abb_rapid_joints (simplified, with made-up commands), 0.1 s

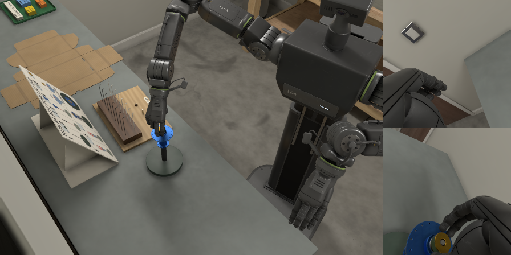R joints -12 112 -4 114 109 -29 -9, 463 -364 197, 0 -1 -100, 88 47 -1, 29, tips 13 19 104, 20 60 106, 6 60 105, -8 34 54, -18 34 49. L joints 129 43 -114 107 85 -68 64, 545 158 347, 0 0 -100, -100 0 0, 81, tips 13 10 103, 18 -89 104, 3 -90 105, -11 -90 102, -24 -88 86. Torso joints 784. Base. Camera 1061 201 1155, -52 -39 -76, -60 80 0
T_ROB_R: MoveAbsJ [-12.5,112.0,-4.4,114.2,108.9,-29.3,-8.9], v10, fine, tool0;
T_ROB_R: g_MoveTo 29.0;
T_ROB_R: Set_thumb [12.9,18.6,104.4];
T_ROB_R: Set_index [19.8,60.2,105.5];
T_ROB_R: Set_middle [5.6,60.2,105.3];
T_ROB_R: Set_ring [-8.3,34.0,53.6];
T_ROB_R: Set_little [-18.5,33.6,48.6];
T_ROB_L: MoveAbsJ [128.9,43.4,-113.7,106.9,84.6,-68.2,64.3], v10, fine, tool0;
T_ROB_L: g_MoveTo 80.6;
T_ROB_L: Set_thumb [12.6,10.3,103.3];
T_ROB_L: Set_index [17.7,-89.0,104.3];
T_ROB_L: Set_middle [3.3,-89.5,105.2];
T_ROB_L: Set_ring [-10.5,-90.1,102.1];
T_ROB_L: Set_little [-23.7,-87.9,85.7];
Set_torso [784.2];
Set_base [0.0,0.0,0.0];

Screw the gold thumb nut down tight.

T_ROB_R: MoveAbsJ [-32.1,105.2,19.7,101.1,131.5,-49.9,-56.5], v1000, fine, tool0;
T_ROB_R: g_MoveTo 28.7;
T_ROB_R: Set_thumb [13.0,18.5,104.4];
T_ROB_R: Set_middle [5.6,60.1,105.2];
T_ROB_R: Set_ring [-8.3,34.0,54.5];
T_ROB_R: Set_little [-18.3,33.5,49.4];
T_ROB_L: MoveAbsJ [128.8,43.4,-113.7,106.7,84.6,-68.1,64.1], v20, fine, tool0;
Set_base [0.0,-0.1,0.0];
